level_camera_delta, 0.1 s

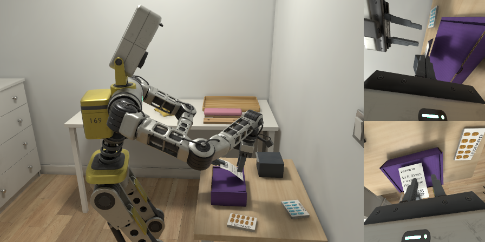R 215 636 1150, -20 98 3, -12 0 -99, 35. L 147 646 1198, 93 35 -11, -34 94 4, 0. Base. Camera 1543, -1 35 94, 100 3 0

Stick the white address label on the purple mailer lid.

R500500500 L500501500500500500499
